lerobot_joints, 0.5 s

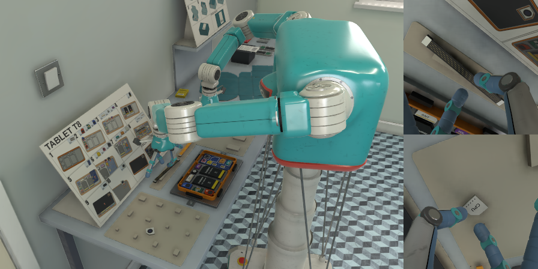R joints 54 64 -81 116 67 -69 -34, 357 -285 40, 0 0 -100, -19 98 0, 15, tips 0 -14 123, 96 0 108, 0 14 123, -96 0 109. L joints 80 14 -94 64 -91 67 42, 475 17 42, -1 0 -100, 91 -41 -1, 15, tips 0 14 123, 96 0 109, 0 -14 123, -95 0 110. Torso joints 511. Base. Camera 195 958 837, 13 -81 -57, -99 -15 -1
{"right_j1.pos": 54.5, "right_j2.pos": 64.4, "right_j3.pos": -81.2, "right_j4.pos": 116.5, "right_j5.pos": 67.0, "right_j6.pos": -68.5, "right_j7.pos": -33.6, "right_grip.pos": 12, "right_thumb_x.pos": 0.0, "right_thumb_y.pos": -14.5, "right_thumb_z.pos": 123.0, "right_index_x.pos": 96.5, "right_index_y.pos": 0.0, "right_index_z.pos": 108.4, "right_middle_x.pos": 0.0, "right_middle_y.pos": 14.2, "right_middle_z.pos": 123.2, "right_ring_x.pos": -96.0, "right_ring_y.pos": 0.0, "right_ring_z.pos": 108.8, "left_j1.pos": 79.8, "left_j2.pos": 13.5, "left_j3.pos": -93.9, "left_j4.pos": 63.9, "left_j5.pos": -91.2, "left_j6.pos": 66.8, "left_j7.pos": 42.2, "left_grip.pos": 12, "left_thumb_x.pos": 0.0, "left_thumb_y.pos": 14.3, "left_thumb_z.pos": 123.0, "left_index_x.pos": 95.7, "left_index_y.pos": 0.0, "left_index_z.pos": 108.6, "left_middle_x.pos": 0.0, "left_middle_y.pos": -13.9, "left_middle_z.pos": 123.1, "left_ring_x.pos": -94.9, "left_ring_y.pos": 0.0, "left_ring_z.pos": 109.7, "t1.pos": 511.3, "forward.pos": 0.0, "left.pos": 0.0, "turn_left.pos": 0.0}

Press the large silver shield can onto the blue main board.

{"right_j1.pos": 53.3, "right_j2.pos": 63.5, "right_j3.pos": -81.9, "right_j4.pos": 116.2, "right_j5.pos": 65.0, "right_j6.pos": -68.0, "right_j7.pos": -32.8, "right_grip.pos": 23, "right_thumb_x.pos": 0.0, "right_thumb_y.pos": -21.5, "right_thumb_z.pos": 123.0, "right_index_x.pos": 95.7, "right_index_y.pos": 0.0, "right_index_z.pos": 109.0, "right_middle_x.pos": 0.0, "right_middle_y.pos": 21.2, "right_middle_z.pos": 123.2, "right_ring_x.pos": -96.3, "right_ring_y.pos": 0.0, "right_ring_z.pos": 108.5, "left_j1.pos": 79.8, "left_j2.pos": 13.5, "left_j3.pos": -93.9, "left_j4.pos": 63.9, "left_j5.pos": -91.2, "left_j6.pos": 66.8, "left_j7.pos": 42.2, "left_grip.pos": 12, "left_thumb_x.pos": 0.0, "left_thumb_y.pos": 13.9, "left_thumb_z.pos": 123.0, "left_index_x.pos": 96.0, "left_index_y.pos": 0.0, "left_index_z.pos": 108.3, "left_middle_x.pos": 0.0, "left_middle_y.pos": -13.9, "left_middle_z.pos": 122.7, "left_ring_x.pos": -97.1, "left_ring_y.pos": 0.0, "left_ring_z.pos": 107.6, "t1.pos": 511.3, "forward.pos": 0.0, "left.pos": 0.0, "turn_left.pos": 0.0}
